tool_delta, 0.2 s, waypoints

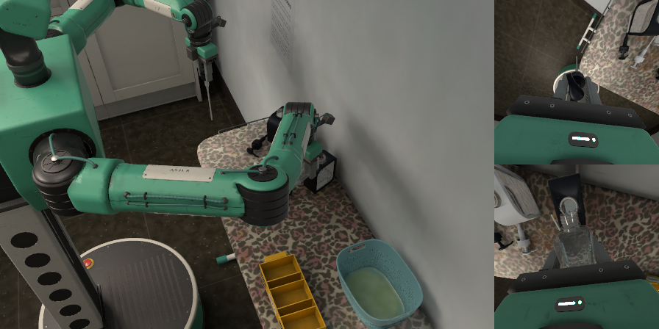R 101 1036 970, 9 99 5, 64 -2 -77, 56. L -189 924 1289, 0 100 -1, 60 -1 -80, 31. Base. Camera 1882, -4 72 69, 100 6 0

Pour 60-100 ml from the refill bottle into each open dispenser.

R500500499500500500494 L500500500500500500469 B500500500
